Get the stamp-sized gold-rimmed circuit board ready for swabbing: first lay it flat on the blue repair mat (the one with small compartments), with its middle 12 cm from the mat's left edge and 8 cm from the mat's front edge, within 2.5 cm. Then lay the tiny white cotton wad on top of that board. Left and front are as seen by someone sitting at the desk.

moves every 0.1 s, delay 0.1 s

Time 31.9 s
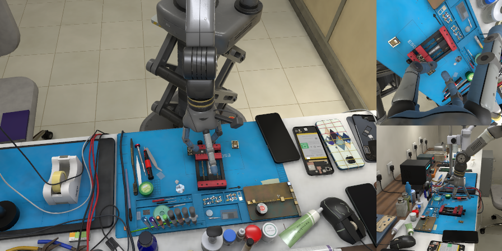C553 R511666359505597477403500477016t500485623i596500609m500515623r408500612e510570427

Rt500483505m500517505r498500498
Rt500464505m500537505r498500498
Rt500452501m500550500r498500498
Rt500457495m500544495
Rt500474494m500528494
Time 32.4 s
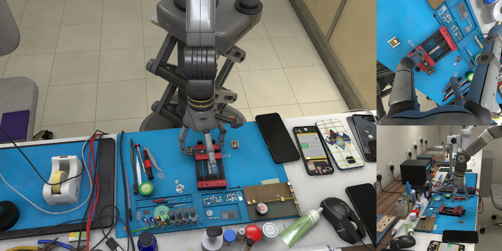C553 R511666359505597477403500477108t500439627i596500609m500560627r410500614e510570427

Rr496500497
hold
hold
Rr497500497
Rt500505501m500497500r504500503
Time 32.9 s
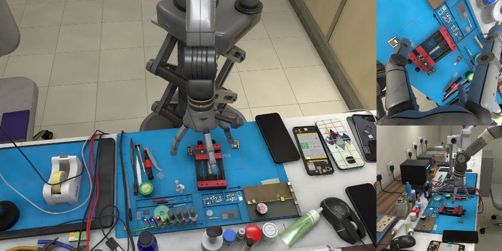C553 R511666359505597477403500477126t500427623i596500609m500572623r407500611e510570427

Rt500522506m500486504r507500505
Rt500522506m500486504r509500506
Rt500522504m500486503r513500508
Rt500523501m500486502r513500507
Rt500523500m500485502r513500506
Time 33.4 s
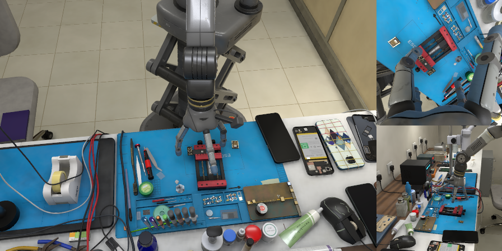C553 R511666359505597477403500477087t500455629i596500609m500556627r424500623e510570427

Rt500522498m500486501r514500506
Rt500521496m500486500r514500505
Rt500516495m500486500r514500504
Rm500486499r515500503
Rm500486498r515500503
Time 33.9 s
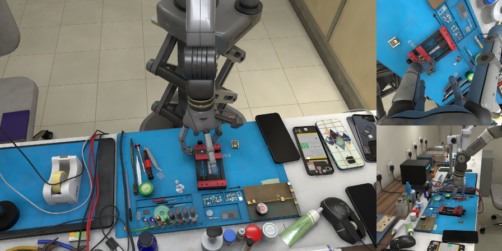C553 R511666359505597477403500477041t500484625i596500609m500537628r443500630e510570427

Rt500502499m500486497r515500502
Rm500487497r515500501
R496500500498500500500m500489497r515500500
R489501498496500499500m500490498r515500500
R482503497493500498500r515500499
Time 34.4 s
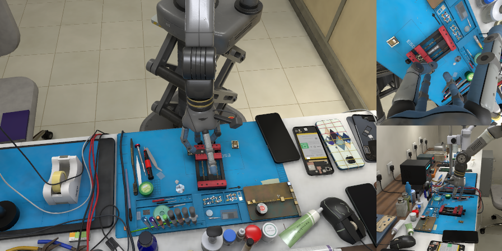C553 R509667358506597475403500477018t500487623i596500609m500518624r467500632e509570427

R476504496489500496500r515500498
R476504496487500496500r515500497
R480504496488500497500r515500496
R486505498491499498500r514500496
R490506499493499499500r514500495
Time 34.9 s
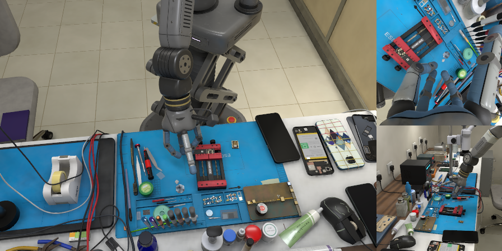C553 R499670355511590457403501477014t500487623i596500609m500514624r488500629e501570428

R492507499494500499500r512500495
R494508500494500498500r509500496
R493510499495500499500r506500496
R493513499497500500500r505500497
R494514499498500500500r504500497
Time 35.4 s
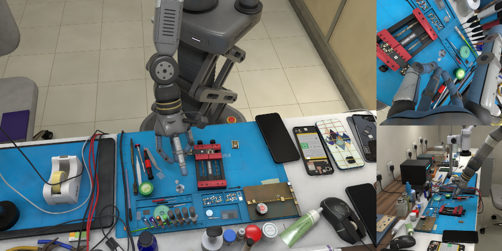C553 R495675354512585449403500477014t500487623i596500609m500514624r501500623e499573427

R495512499r504500497
R496508500r503500497
R498503501r503500497
Rr503500497
Rr503500497
